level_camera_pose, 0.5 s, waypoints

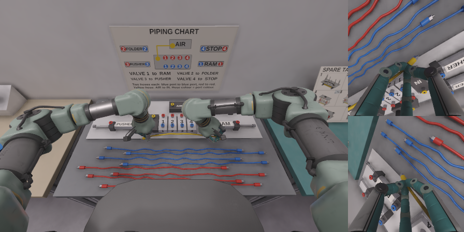R 202 588 364, 55 83 4, -83 55 -6, 0, tips 0 -6 144, 6 1 147, -7 1 147. L -124 584 364, 1 100 6, -100 0 7, 0, tips 0 5 143, 7 0 148, -7 -1 147. Base. Head 0 50. Camera 670, 0 77 64, 100 0 0
R550647341555583504417555494000t500500500i500500500m500500500 L469646341501600506400500507000t500500500i500500500m500500500 B500500500 E500500

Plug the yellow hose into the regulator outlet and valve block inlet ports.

R550644341551586502414551500041t500523483i464481465m536482466 L469643341506600507400505503041t500480486i462518464m537518465
